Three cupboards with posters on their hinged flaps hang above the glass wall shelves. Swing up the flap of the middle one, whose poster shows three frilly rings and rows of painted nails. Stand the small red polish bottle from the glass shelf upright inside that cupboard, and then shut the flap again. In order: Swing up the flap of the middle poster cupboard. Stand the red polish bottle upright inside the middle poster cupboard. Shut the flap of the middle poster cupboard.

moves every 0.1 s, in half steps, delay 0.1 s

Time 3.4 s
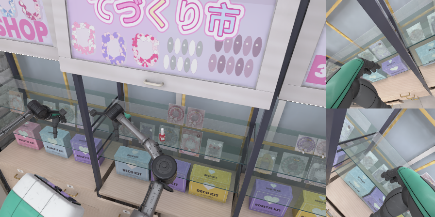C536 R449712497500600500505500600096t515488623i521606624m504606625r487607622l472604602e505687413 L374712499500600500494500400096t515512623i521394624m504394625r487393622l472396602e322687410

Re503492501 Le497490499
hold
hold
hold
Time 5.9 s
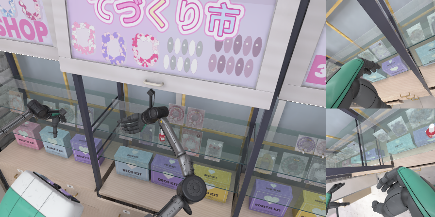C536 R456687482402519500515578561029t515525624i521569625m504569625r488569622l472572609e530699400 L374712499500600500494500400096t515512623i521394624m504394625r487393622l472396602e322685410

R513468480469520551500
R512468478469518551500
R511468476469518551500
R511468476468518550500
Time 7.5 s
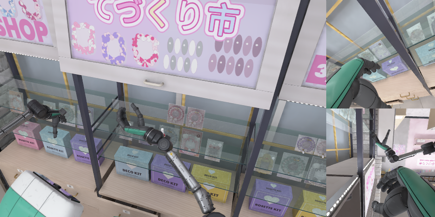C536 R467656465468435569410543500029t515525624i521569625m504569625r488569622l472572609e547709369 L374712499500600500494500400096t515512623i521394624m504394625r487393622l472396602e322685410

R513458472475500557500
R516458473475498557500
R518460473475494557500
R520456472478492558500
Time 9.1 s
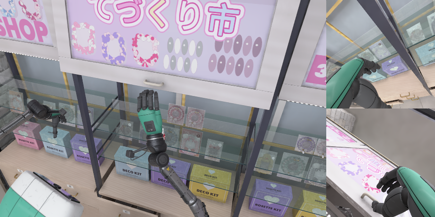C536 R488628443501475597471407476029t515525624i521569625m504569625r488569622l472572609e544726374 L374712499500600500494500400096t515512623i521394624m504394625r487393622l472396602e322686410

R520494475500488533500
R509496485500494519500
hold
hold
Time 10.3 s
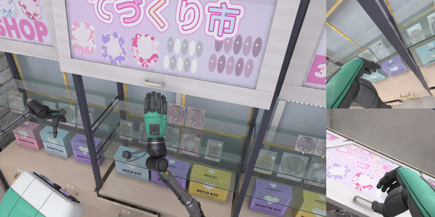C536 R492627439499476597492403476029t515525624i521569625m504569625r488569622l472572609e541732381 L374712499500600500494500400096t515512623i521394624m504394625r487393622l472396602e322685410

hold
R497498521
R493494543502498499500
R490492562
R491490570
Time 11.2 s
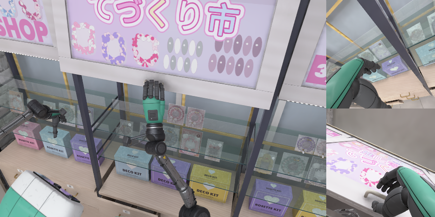C536 R490624456498476597492403476029t515525624i521569625m504569625r488569622l472572609e534730392 L374712500500600500494500400096t515512623i521394624m504394625r487393622l472396602e322685410

R500496512
hold
L501500502
hold
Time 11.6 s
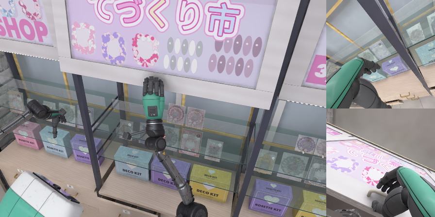C536 R489623459498475597492403475029t515525624i521569625m504569625r488569622l472572609e533730395 L374711499500600500494500400096t515512623i521394624m504394625r487393622l472396602e322685410

Rt499502500i500497500m500497500r500497500l500497500
Rt500504500i500495500m500495500r500495500l500495500
Ri500495500m500495500r500495500l500495500
Rt500503500i500495500m500495500r500495500l500495500
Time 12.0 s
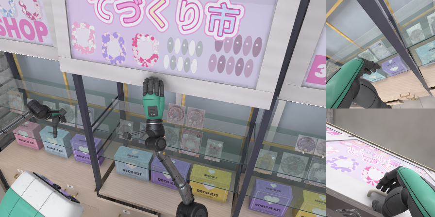C536 R489623459498475597492403475024t515527624i521566626m504566625r488567622l472569609e533730395 L374712499500600500494500400096t515512623i521394624m504394625r487393622l472396602e322685410

Rt499503500i500495500m500495500r500495500l500495500
Ri500494500m500495500r500495500l500495500
Rt500503501i500499500m500494500r500494500l500495500
Rt500503500m500494499r500494500l500495500
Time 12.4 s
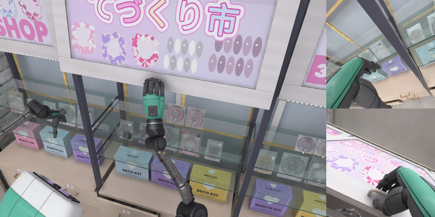C536 R490623459498475597492403475014t515531624i521561626m504560626r488560622l472562609e533730395 L374712499500600500494500400096t515512623i521394624m504394625r487393622l472396602e322685410

Rt500505500m500494500r500494500l500495500
Rt500506500m500499500r500495500l501500500
hold
Rt500505500r500499499
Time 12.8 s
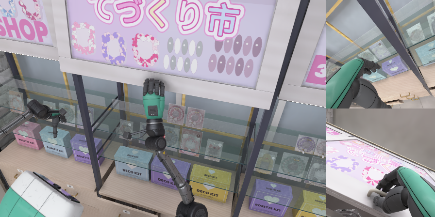C536 R490623459498475597492403475007t515536625i521562626m504555626r487554622l472559610e533730395 L374712499500600500494500400096t515512623i521394624m504394625r487393622l472396602e322685410

Rt500505499
Rt501515494i499490497m500494497r501497498l500498500
R499500498t504528485i499481493m501490495r501495498l500498499
R496498486t506537476i499476489m501487493r501494497l501496499
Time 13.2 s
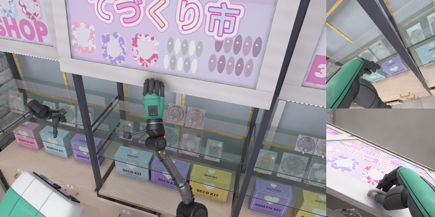C536 R490623459498475597492403475000t515543624i521561626m504555626r487553622l472560610e533730395 L374712500500600500494500400096t515512623i521394624m504394625r487393622l472396602e322685410

R490494471t505533478i499477489e511490488
R484488446501498502500t505532480i499477489m500490495e515486486
R475482423501496502500t505531480l501495499
R465472392t505533478l501497499
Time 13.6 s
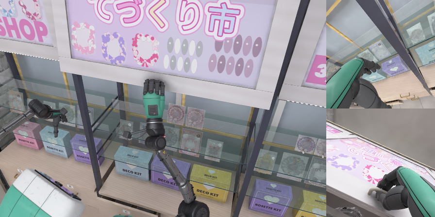C536 R490623460499478597492403478000t516546622i522559625m504552624r488551620l472560609e534728394 L374712501500600499494499400096t515512623i521394624m504394625r487393622l472396602e322685410

R459464369503496498500i497478490
R454456353503496498500
R455452352503496498500
R458448356504496499500e514436488
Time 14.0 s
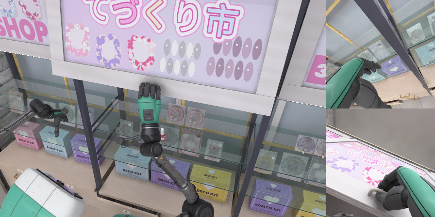C536 R485620446497480598493402480000t515545622i518557625m504550624r488550620l472559609e537722391 L375713502500600499494499400096t515512623i521394624m504394625r487393622l472396602e322685410

R460444363504496499500
R461440365504496499500
R462438362506496498500
R462434362506496498500t507537477
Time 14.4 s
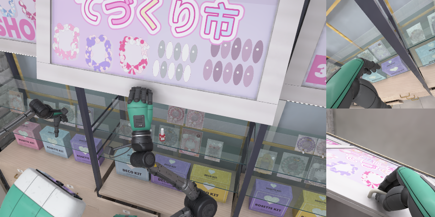C536 R479612428495483598494402482000t514543623i518554624m504548623r488548619l473557609e538709391 L375712502500600499494499400096t515512623i521394624m504394625r487393622l472396602e322685410

R462430362505496497500
R462426367503496498500
R465426370504496499500
R466426379504496499500
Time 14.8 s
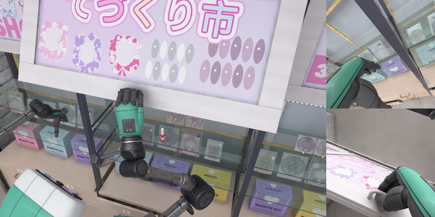C536 R473602410492484598494402483000t514542623i518553623m504547622r488547619l473557608e533693393 L375712501500600499494499400096t515512623i521394624m504394625r487393622l472396602e322685410

R468428387504496499500
R472432396
R475438404504496499500
R479442413
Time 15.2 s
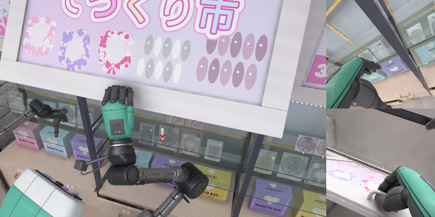C536 R469592396491485598494401484000t515541623i518551623m504546622r488547619l473557608e526676392 L375712501500600499494499400096t515512623i521394624m504394625r487393622l472396602e322685410

R480446419
R482452426503498501500
R484454432e479456471
R484458436
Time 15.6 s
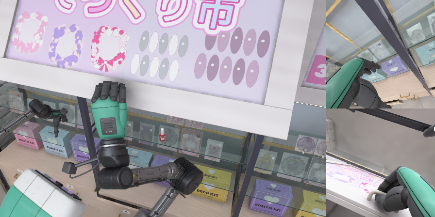C536 R466584387490486598494401485000t515541623i518551623m504546622r488547619l473557608e520667388 L374712501500600499494499400096t515512623i521394624m504394625r487393622l472396602e322685410

R488464441506498501500
R491482458
R498498475
R499500477
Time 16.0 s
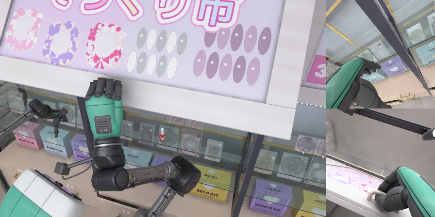C536 R465580383489486598495401485000t515542623i518551622m504546622r488547619l473557608e518663386 L374712501500600500494500400096t515512623i521394624m504394625r487393622l472396602e322685410

R499498477i502484492m501495497
hold
hold
R500498488500500500500t504528485i501486494m500496498
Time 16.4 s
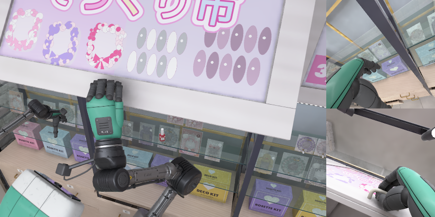C536 R465581384489485598495401484000t515545622i519553623m505547622r488547619l473557608e519664386 L374712500500600500494500400096t515512623i521394624m504394625r487393622l472396602e322685410

R501500502t501510496i501495498m500498499
R501498502t500498500i500501500m500501500r500501500l500501500
R500494500t500490501i501508501m500510501r500510501l500507500
R498494501t499484501i501514501m500512501r500515502l500509501
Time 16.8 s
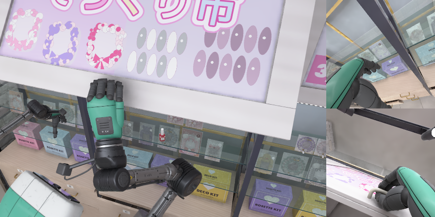C536 R465581384489485598495401484000t516543623i519555624m505549623r488548619l473558608e520666387 L374711499500600500494500400096t515512623i521394624m504394625r487393622l472396602e322685410

R499494503t499480502i501519501m500516502r500518502l499515501
R499494503t499479502i501517501m500516502r499518502l499516500
R502494499t500476502i501509500m499515501r499514501l500511500
R503498483t500475501i501502500
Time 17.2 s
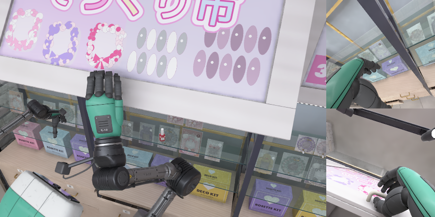C536 R465579383489484598495401484026t515532623i520577625m505569625r488571622l472576609e519665387 L374712499500600500494500400096t515512623i521394624m504394625r487393622l472396602e322685410

R507504464t499476501i501499500
R517518446t498479500m500502500
R528536441t498485500
R540566462t498491500
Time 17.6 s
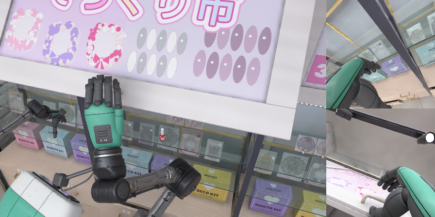C536 R467581375489485598495401484052t516510624i521577625m504576625r487576622l473579609e519662384 L373712500500600500494500400096t515512623i521394624m504394625r487393622l472396602e322685410

R548590490t499505501e558564505
R552604509t500512501
R553604515t501512500
R559596524502498499500
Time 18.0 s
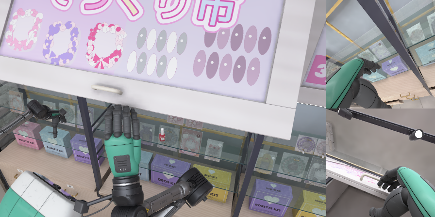C536 R476600372489484598495402483049t515513625i521576625m504576625r487576622l473579609e529673384 L374712499500600500494500400096t515512623i521394624m504394625r487393622l472396602e322686410

R563582533505500497500e530620542
R569552550511500495500t500501500e497622569
R576522568518502495500e467620584
R576494579524502493500
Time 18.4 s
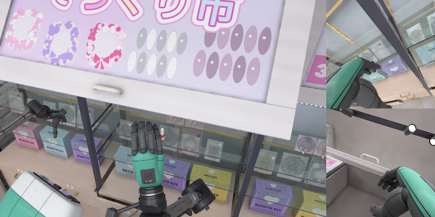C536 R489613380488477597493403476044t515517624i521576625m504576625r487576622l473579609e535697392 L374711499500600500494500400096t515512623i521394624m504394625r487393622l472396602e322685410

R568476582531504492500
R554462575536504493500
R537454564539504491500
R524450554539504491500
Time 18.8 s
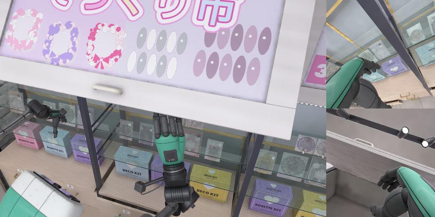C536 R502608395488457590486411456044t515517624i521576625m504576625r487576622l473579609e525718406 L374712500500600500494500400096t515512623i521394624m504394625r487393622l472396602e322685410

R515448548539504491500
R508446538538504492500
R503442527534504494500
R498442497524502496500
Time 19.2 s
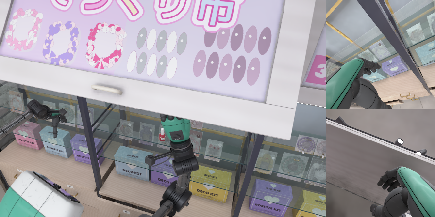C536 R505596403487436576479427435044t515517624i521576625m504576625r487576622l473579609e519723410 L374712499500600500494500400096t515512623i521394624m504394625r487393622l472396602e322685410

R491444468512500497500
R484446446e497430507
R479446439e492424506
R476436427e497410495
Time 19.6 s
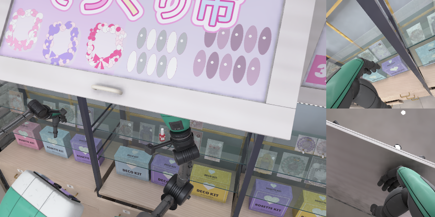C536 R503585399486431571478433429039t515517624i521576625m504566624r487576622l473579609e519714411 L374712500500600500494500400096t515512623i521394624m504394625r487393622l472396602e322685410

R493500493t500502500i500498500r500500499l500498500e502504499 Le500500500
Rm499515502r500501500 L488492482
Rm499508501
Rm500499500 L499496491
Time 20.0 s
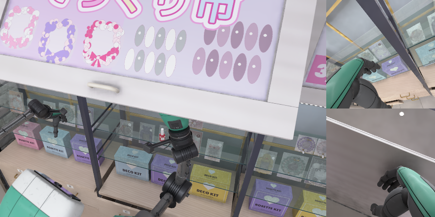C536 R502585397486429569478434428042t515519624i521575625m504577625r488575621l473577609e518713412 L374712500500600500494500400096t515512623i521394624m504394625r487393622l472396602e322685410

R507502507 L505502504
R506502513
R501492504
R492482488
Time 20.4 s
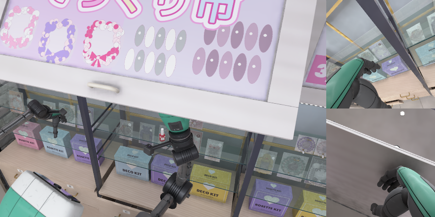C536 R503585398486430570478433429041t515519624i521575625m504575625r488575622l473577609e518712411 L374712500500600500494500400096t515512623i521394624m504394625r487393622l472396602e322686410

R488474472 L496496493
R491474468
R490472466
R486466461m499511501
